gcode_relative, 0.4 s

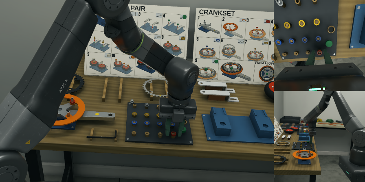R 339 -469 23, 0 0 -100, -11 -99 0, 28. Base. Camera -441 -231 737, 81 -11 -57, -10 -99 5

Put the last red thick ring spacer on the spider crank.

G91 G1 X0.7 Y0.3 Z2.1 A0.0 B0.0 C0.0 S12.2
